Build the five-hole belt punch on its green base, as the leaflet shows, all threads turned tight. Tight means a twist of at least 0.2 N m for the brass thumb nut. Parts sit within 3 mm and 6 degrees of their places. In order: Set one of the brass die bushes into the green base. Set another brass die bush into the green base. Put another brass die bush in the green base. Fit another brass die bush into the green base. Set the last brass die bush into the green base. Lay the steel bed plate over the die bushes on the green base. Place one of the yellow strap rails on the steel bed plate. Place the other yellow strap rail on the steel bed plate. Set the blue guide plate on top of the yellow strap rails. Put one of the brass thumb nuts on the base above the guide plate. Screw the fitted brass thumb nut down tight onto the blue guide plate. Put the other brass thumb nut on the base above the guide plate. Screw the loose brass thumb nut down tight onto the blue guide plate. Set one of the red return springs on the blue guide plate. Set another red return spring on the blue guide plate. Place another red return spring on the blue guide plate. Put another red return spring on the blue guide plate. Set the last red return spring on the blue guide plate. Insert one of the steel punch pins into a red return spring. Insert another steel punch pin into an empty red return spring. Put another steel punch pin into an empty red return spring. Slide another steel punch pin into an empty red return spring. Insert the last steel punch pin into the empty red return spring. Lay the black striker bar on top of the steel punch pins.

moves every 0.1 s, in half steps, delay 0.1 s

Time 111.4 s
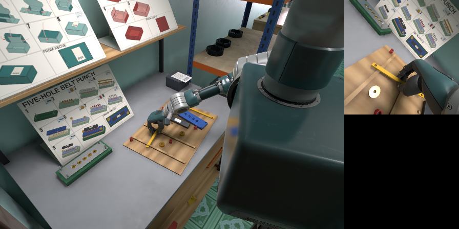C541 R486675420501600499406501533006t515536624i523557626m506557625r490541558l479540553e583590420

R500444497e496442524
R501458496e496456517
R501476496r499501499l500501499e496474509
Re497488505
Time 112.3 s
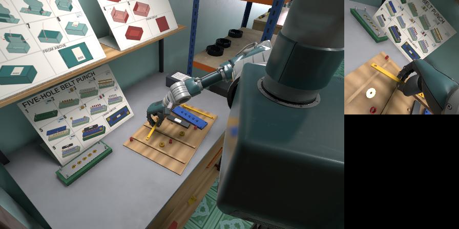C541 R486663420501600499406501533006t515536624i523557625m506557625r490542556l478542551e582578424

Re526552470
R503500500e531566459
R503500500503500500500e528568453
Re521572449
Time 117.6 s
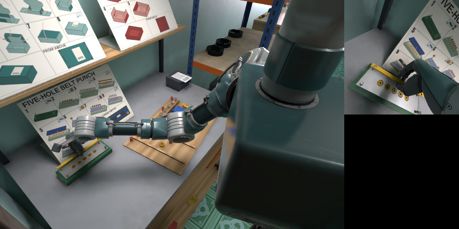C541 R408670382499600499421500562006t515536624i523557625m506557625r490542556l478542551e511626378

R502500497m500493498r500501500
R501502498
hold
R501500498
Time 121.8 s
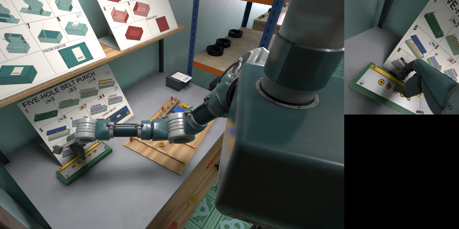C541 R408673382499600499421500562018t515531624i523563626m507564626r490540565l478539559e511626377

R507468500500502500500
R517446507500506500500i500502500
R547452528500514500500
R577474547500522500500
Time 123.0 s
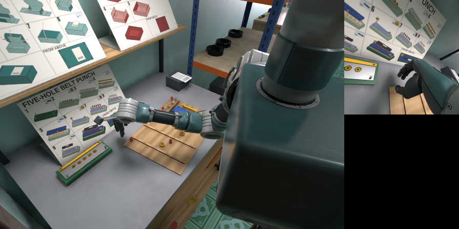C541 R450663408497600499455500589023t515528624i523566626m507566626r490540566l478539559e542631388

R595500556500530500500
R595500556500528500500
R595500556500528500500
R595500556500530500500
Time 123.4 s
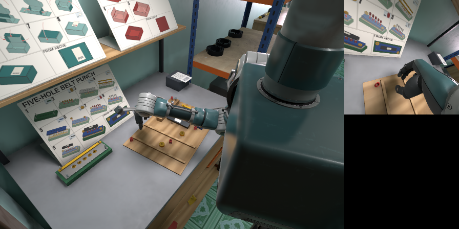C541 R469663421497600499475500597023t515528624i523566626m507566626r490540566l478539559e558630390

R595502556500530500500
R593502555501530498500e560484501
R595500556501528498500e558482501
R595502556500528500500e554484496
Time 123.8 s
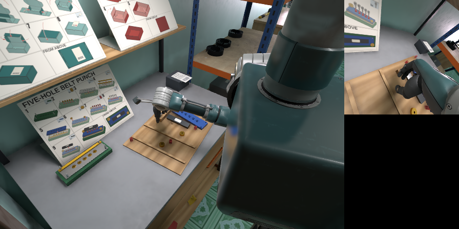C541 R489663433496600500496500600023t515528624i523566626m507566626r490540566l478539559e571627390

R595502556500530500500e550486491
R595502556503530500500e544486489
R595502556501530498500e541486490
R595504556500530500500e536488491
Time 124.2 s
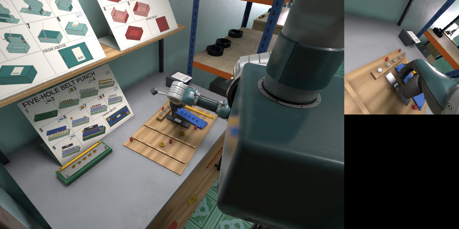C541 R509664446496600501518499598023t515528624i523566626m507566626r490540566l478539559e582624388

R594502558500530500500e530488492
R593504555500528500500e525490493
R593504555501528498500e521490495
R588510552501528498500e516492499
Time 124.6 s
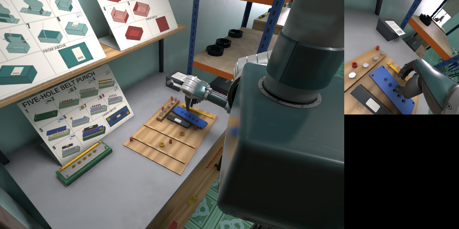C541 R529665459496600501538500592023t515528624i523566626m507566626r490540566l478539559e589621386

R561526538502520501500
R532540520502510501500
R511530505501504498500
hold
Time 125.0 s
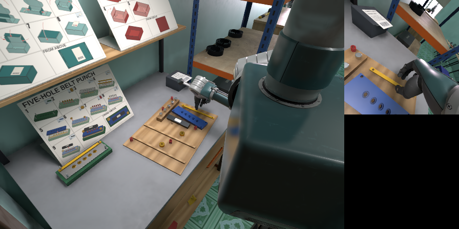C541 R540671466496600502549500587023t515528624i523566626m507566626r490540566l478539559e591621385

R500500497
hold
R498502499
R498516499
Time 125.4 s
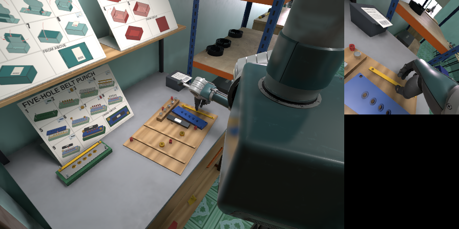C541 R540671466496600502549500587023t515528624i523566626m507566626r490540566l478539559e591621385

R496530499
R497534498
R498526499
R501516498
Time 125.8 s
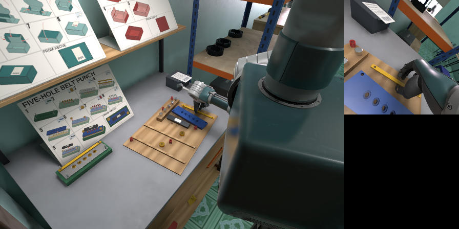C541 R540677466496600502550500587023t515528624i523566626m507566626r490540566l478539559e589623384

hold
hold
Rt500503500i500497500m500497500
Rt500505500i500494500m500495500
Rt500505500m500495500
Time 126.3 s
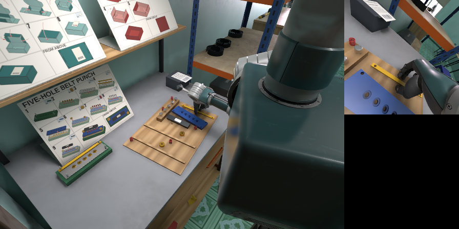C541 R540679467496600503549500587023t515528624i523566626m507565625r490540566l478539559e588623384

Rt500504500i500494500m500495500
Rt500504500i500494500m500495500
Rt500504500i500494500m500495500
Rt500499500i500499500m500494500
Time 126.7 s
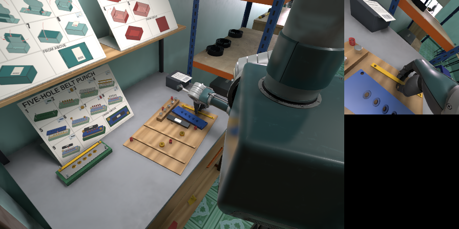C541 R540678467496600503549500587010t515534624i524558626m507558626r490540566l478539559e588623384

Rt501505499i499497499m499498499
R500500497t501512496i499494497m499497497r500500498l501501498
Rt502519493i498491496m499495496r500500497
Rt502519493m500493496r500500497l501501497
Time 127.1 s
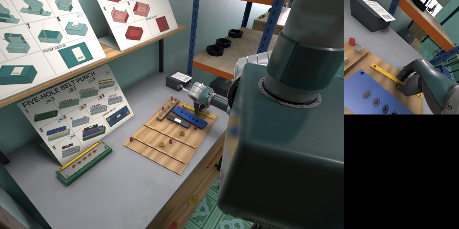C541 R540679467496600502549500587007t515534625i524556626m506556625r490540565l478539559e588623384

Rt502517494i498491497r500500497
Rr500500497l500500498
Rr500500497l500500498
Rr500500497l500500498
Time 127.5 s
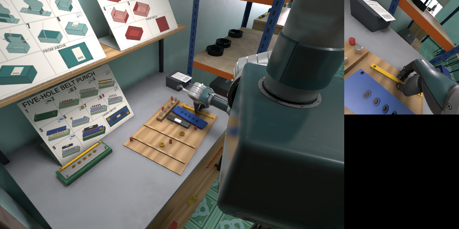C541 R540679466496600503549500587006t515535624i523556626m507557625r490540562l479540556e588623384

R500494497
R500468497r500501497l500501498
R495440497e514484515
R472430481500492500500
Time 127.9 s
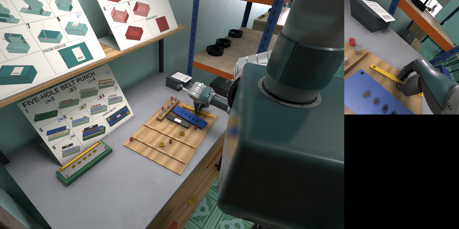C541 R540676466496600502550500587006t515535624i523556626m507557625r490541558l478540553e589623384

R447440461500482500500r500501499l500501498
R427464444500474500500
R415484436501470498500
R410496433501470498500r499501499e483506507
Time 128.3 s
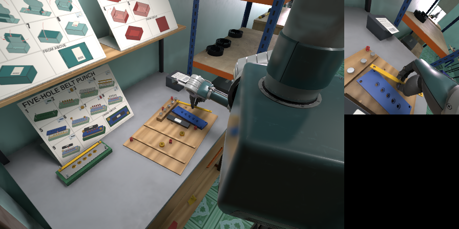C541 R532665461496600502542499591006t515535624i523556626m507557625r490542557l478542551e590621385

R409496434500470500500
R411496435498468499500
R410494433498468499500
R412494431500468500500
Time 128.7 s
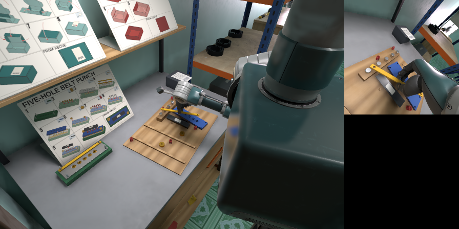C541 R512664445497600502518499598006t515535624i523556626m507557625r489543556l478542550e585623387

R413496432500470500500e462510512
R412496434500470500500e457508516
R411494435500468500500
R410496433500468500500
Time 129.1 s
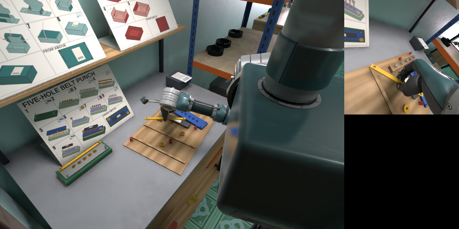C541 R496664433498600501498499600006t515535624i523556626m507557625r489543556l478542550e577626389

R412496431498470499500
R413496432498470499500
R412496434500468500500
R412498434500468500500
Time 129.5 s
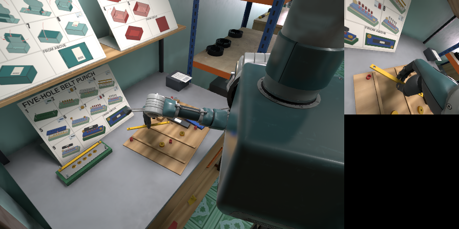C541 R474663417499600501473499596006t515535624i523556626m507557625r489543556l478542550e564629389

R413496432500470500500e435506499
R413496432500470500500
R413496432500468500500
R413496432500468500500
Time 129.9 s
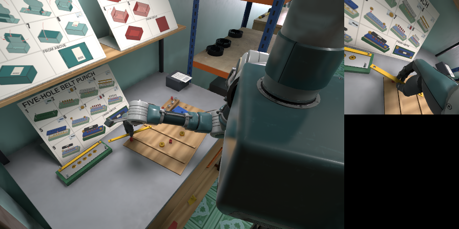C541 R456663404499600501452499588006t515535624i523556626m507557625r489543556l478542550e550631388

R413496432500470500500
R412498434500470500500
R412496434500470500500
R415496433500470500500
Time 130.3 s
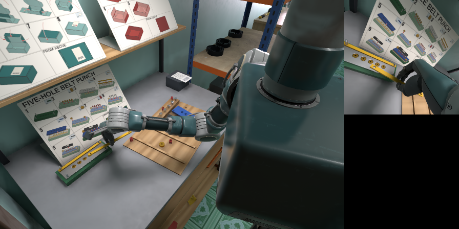C541 R437663390500600501433500575006t515535624i523556626m507557625r489543556l478542550e534631384

R418498436500470500500
R437508451499476502500
R458518466499484502500e469492493
R483514483
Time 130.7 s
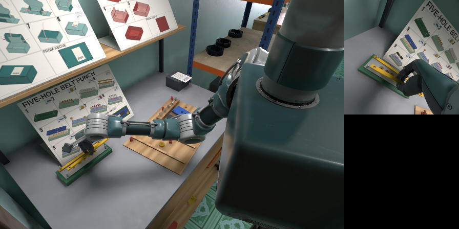C541 R420663377501600501420500560006t515535624i523556626m507557625r489543556l478542550e520629379

R496504495
hold
hold
R501498498500504500500
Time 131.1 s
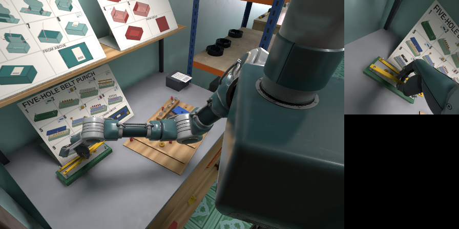C541 R418666375500600500418500557006t515535624i523556626m507557625r489543556l478542550e518629379

R501498498499510502500
R502500497499512502500
R502500497499510502500
R502498497499506502500
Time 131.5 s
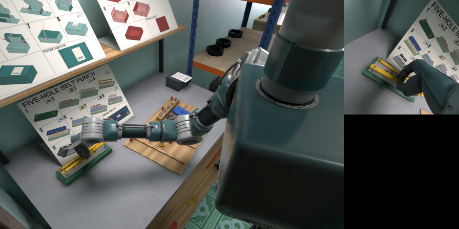C541 R418666375500600500421500561006t515535624i523556626m507557625r489543556l478542550e518629378

R501498498
hold
hold
R501504498
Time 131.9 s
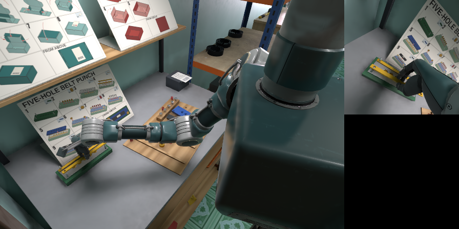C541 R418666375499600499423500564006t515535624i523556626m507557625r489543556l478542550e518629377

R501510498501500498500
R501510498
R500504497
R502502497
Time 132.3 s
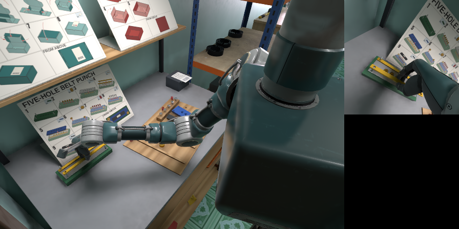C541 R418668375500600499423500564006t515535624i523556626m507557625r489543556l478542550e518629377

R503504495
R502504497
R500504497
R498504499
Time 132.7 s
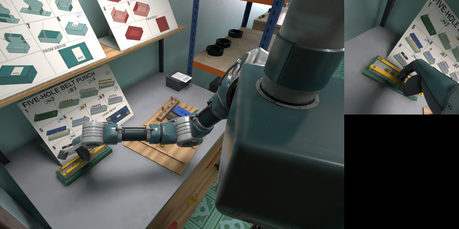C541 R418669375500600499423500564006t515535624i523556626m507557625r489543556l478542550e518630377

R500504500
hold
R504500498
R502500497
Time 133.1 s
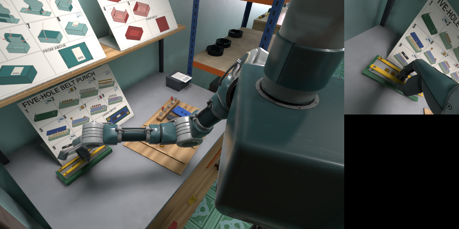C541 R417670375500600499423500564006t515535624i523556626m507557625r489543556l478542550e518630376

R502502497
R501502496
R500502497
hold
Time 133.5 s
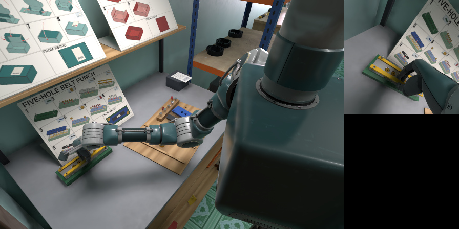C541 R418670375500600499423500564006t515535624i523556626m507557625r489543556l478542550e518630376

R501500498
hold
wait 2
R501504498
R501510498t502512496i499493497m499495498
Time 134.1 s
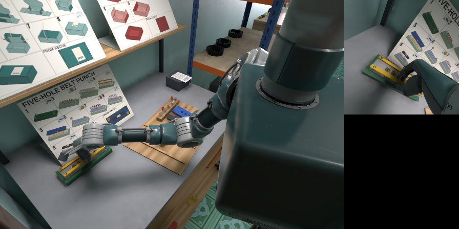C541 R417671375500600499423500564006t515535624i523556626m507557625r489543556l478542550e518630376

Rt500504499i500498499m500498499
Rt500499500i500501500m500501500
Rt500499500i500501500m500501500
Rt500499500i499502500m500502500
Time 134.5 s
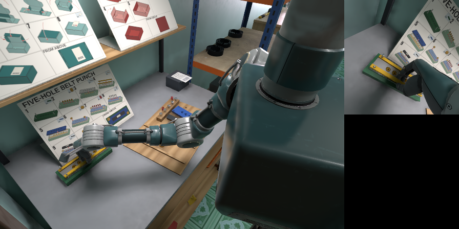C541 R417672375500600499423500564008t515534624i524557626m507558625r489543556l478542550e519630376

Rt500498500i500503500m500503500
R501500498t500497500i500506500m500505500r501497503l500499501
Rr500498506l501498505
Rr500499505l501497505
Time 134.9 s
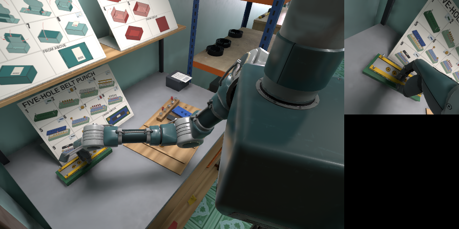C541 R417672375500600499423500564014t514532624i524560626m507561625r490542556l478542551e519630376

Rr500500503l501499505
Rr500500502l500500504
Rr500500502l500500504
Rr500500502l500500502
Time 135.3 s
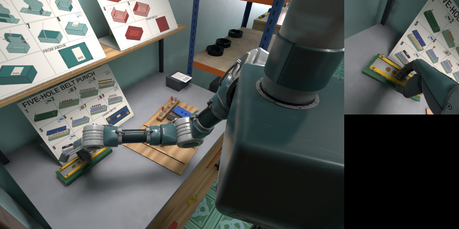C541 R417672375500600499423500564018t514531624i524563626m507563625r490540562l479539556e519630376

Rr500500502
Rr500500502
R504494498500502500500t501497500i500503500m500503500r500500502
R507470500t501491500i500508500m500508500
R516446509500506500500t500486500i500513500m500513500
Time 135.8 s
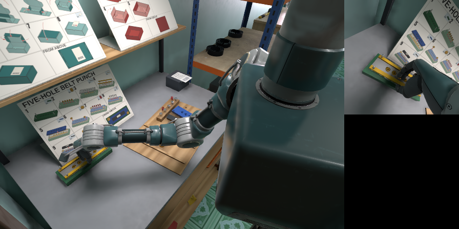C541 R418672375500600499423500564021t515529624i524565626m507565625r490540566l478539559e519630376

R545450529500518500500t500483500i500516500m499516500
R575472550500530500500t500484500i500516500m499516500
R592490560502536501500m500511500e568512525
R595498564502538501500
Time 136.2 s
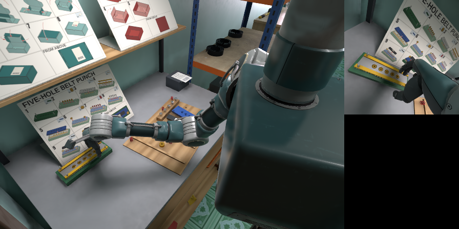C541 R428663383499600499434500575060t515510624i524584626m506584625r490540566l478539559e524631379

R595500564500538500500
R594500561500538500500
R594500561500538500500
R595500564500538500500
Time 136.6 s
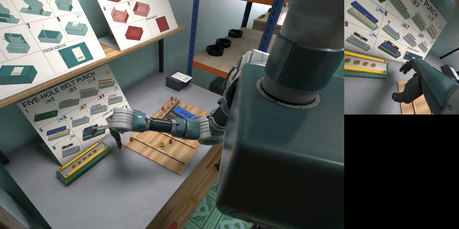C541 R448663397498600500457499590066t515507624i524587626m507587625r490540566l478539559e539633382

R593500563500536500500e565496511
R593500563500536500500e564494513
R594502561500538500500e561494506
R592502560502538501500e559494502
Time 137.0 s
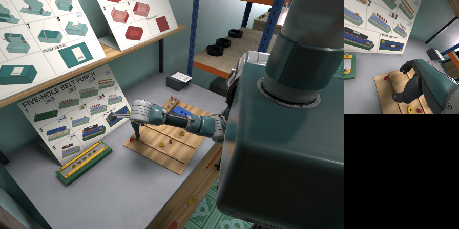C541 R468663411497600500483500598066t515507624i524587626m507587625r490540566l478539559e553633384

R592502560502536501500
R593502562500536500500
R593502563500538500500
R593502563501538498500
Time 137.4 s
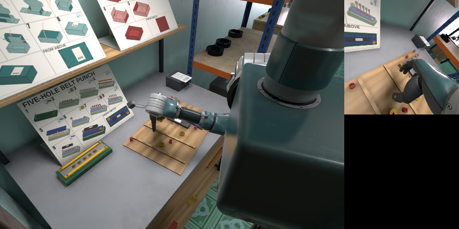C541 R487663424496600501509500600066t515507624i524587626m507587625r490540566l478539559e566631384

R592504560501538498500e543490498
R592504560500538500500
R593502562502536501500
R593502563502536501500
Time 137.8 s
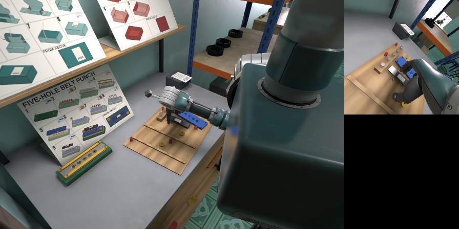C541 R504664436496600502533500594066t515507624i524587626m507587625r490540566l478539559e575630383

R591504561500538500500
R586508558500536500500e518492503
R563522542501526498500
R539534525501514498500
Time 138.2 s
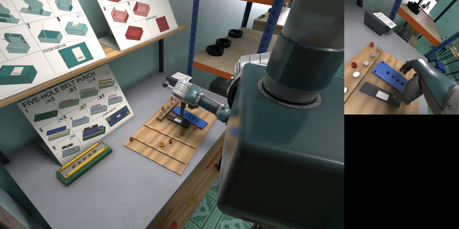C541 R523665450496600503557500582066t515507624i524587626m507587625r490540566l478539559e580628382

R516526509
R503510500502502501500
R500500497
R500498497
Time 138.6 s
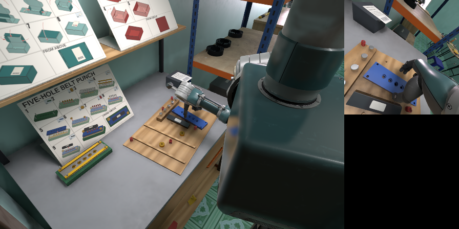C541 R528670453496600503563500578066t515507624i524587626m507587625r490540566l478539559e581628381

hold
hold
R498498499
hold
hold
R500498497
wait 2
R500516497
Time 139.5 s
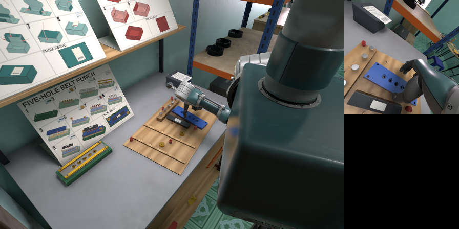C541 R528670453496600504563500578066t515507624i524587626m507587625r490540566l478539559e581629381

R498532499
R500536500
R501526498
R502514497
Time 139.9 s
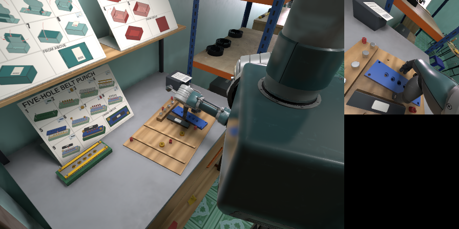C541 R527675454496600504563500578066t515507624i524587626m507587625r490540566l478539559e580629380

hold
R501500498
Rt500504500i500498500m500497500
Rt500506500i500496500m500495500
Rt500506500m500495500
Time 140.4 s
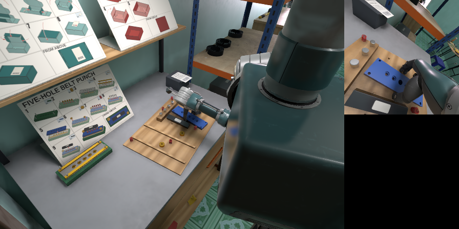C541 R528677453496600504563500578065t515507624i524587626m507587625r490540566l478539559e580630379

Rt500501500i500496500m500495500
Rt500499500i500496500m500495500
Ri500495500m500495500
Ri500495500m500501500
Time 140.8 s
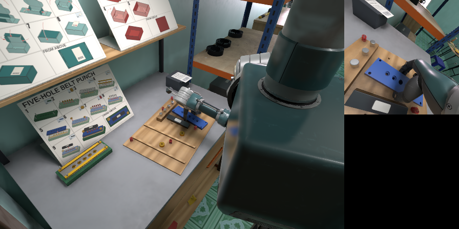C541 R528677454496600504563500578057t515509624i524581626m507581625r490540566l478539559e580630379

Rt500501500i500500499m500499500
Rt501514499i500496499m500494498r500500499
Rt502527496i499489498m499487497r500500497l501500497
Rt503535493i499484498m499484496
Rr500500497
Rt503534492i498482497m500482495r500500497l501501498
